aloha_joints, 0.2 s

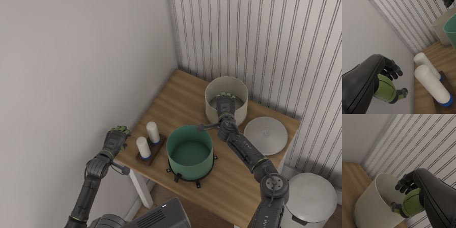R joints 83 4 -98 56 28 -33 71, 712 77 196, 44 16 -88, 82 32 47, 31, tips 15 24 124, 21 70 126, 4 70 125, -12 70 122, -27 73 109. L joints -15 38 23 124 37 -48 7, 455 400 174, 51 2 -86, -86 -1 -51, 31, tips 15 -24 125, 21 -70 125, 4 -70 125, -13 -71 122, -28 -72 109. Torso joints 362. Base. Camera -187 -221 1771, 44 26 -86, 36 -93 -10
[-0.260, 0.659, 0.408, 2.171, 0.645, -0.845, 0.128, 0.32, 0.015, -0.024, 0.125, 0.021, -0.070, 0.125, 0.004, -0.070, 0.125, -0.013, -0.071, 0.122, -0.028, -0.072, 0.109, 1.447, 0.066, -1.717, 0.978, 0.481, -0.579, 1.244, 0.32, 0.015, 0.024, 0.124, 0.021, 0.070, 0.126, 0.004, 0.070, 0.125, -0.012, 0.070, 0.122, -0.027, 0.073, 0.109, 0.362, 0.000, 0.000, 0.000]

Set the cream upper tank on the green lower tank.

[-0.260, 0.659, 0.408, 2.171, 0.645, -0.845, 0.128, 0.32, 0.015, -0.024, 0.125, 0.021, -0.070, 0.125, 0.004, -0.069, 0.125, -0.013, -0.071, 0.122, -0.028, -0.072, 0.109, 1.406, 0.059, -1.704, 0.965, 0.419, -0.569, 1.277, 0.33, 0.015, 0.023, 0.124, 0.021, 0.070, 0.125, 0.004, 0.070, 0.125, -0.012, 0.070, 0.122, -0.027, 0.073, 0.109, 0.362, 0.000, 0.000, 0.000]
